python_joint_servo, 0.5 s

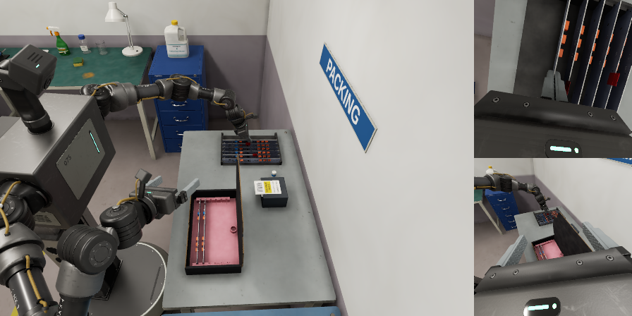R joints 75 48 -32 129 -63 9 -90, 472 -121 481, 31 89 -34, 94 -22 27, 110. L joints 68 51 -83 52 -49 -7 -87, 657 567 31, 42 5 -91, 10 -99 -1, 0. Torso joints 816. Base. Camera 664 -607 1086, -4 70 -71, 100 8 2
right.servo_j([1.316, 0.846, -0.559, 2.253, -1.095, 0.164, -1.573])
right.gripper.move(0.110)
left.servo_j([1.188, 0.891, -1.445, 0.911, -0.852, -0.120, -1.518])
left.gripper.move(0.000)
torso.move(0.816)
base.move(0.000, 0.000, 0.000)

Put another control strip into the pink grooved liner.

right.servo_j([1.317, 0.846, -0.558, 2.255, -1.095, 0.163, -1.571])
left.servo_j([1.308, 1.007, -1.402, 1.170, -1.040, -0.174, -1.449])
